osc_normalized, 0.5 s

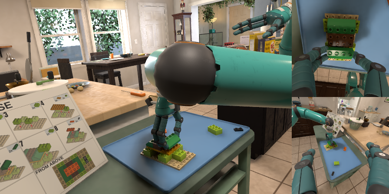R 389 20 1173, 36 86 -37, 93 -31 18, 126, tips 0 -75 146, 12 74 147, -12 74 147. L 429 384 872, -1 0 -100, 24 -97 0, 57, tips 0 37 145, 12 -37 146, -12 -37 146. Base. Camera -44 749 1182, 82 -50 -27, -54 -83 -10

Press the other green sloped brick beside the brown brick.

[0.000, 0.000, 0.000, 0.000, 0.000, 0.000, -1.00, 0.000, 0.000, 0.000, 0.000, 0.000, 0.000, 0.000, 0.000, 0.000, -0.003, 0.001, -0.041, 0.012, -0.003, -0.006, 0.33, 0.000, 0.000, 0.000, 0.000, 0.000, 0.000, 0.000, 0.000, 0.000, 0.000, 0.000, 0.000]
